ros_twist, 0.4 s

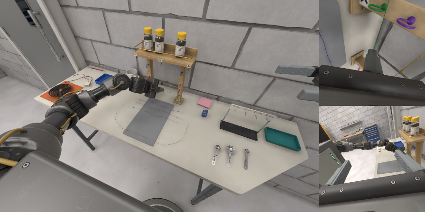R 464 -176 406, -8 99 -7, 99 7 -9, 110. L 707 234 76, 73 -37 -58, 62 -3 79, 0. Camera 126 28 575, 64 25 -72, 36 -93 0

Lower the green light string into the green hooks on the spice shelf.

right_twist: {linear: {x: 0.000, y: 0.000, z: 0.000}, angular: {x: 0.00, y: 0.00, z: 0.00}}
right_gripper: {position: 0.110}
left_twist: {linear: {x: -0.018, y: 0.001, z: -0.041}, angular: {x: 0.03, y: 0.01, z: 0.00}}
left_gripper: {position: 0.020}
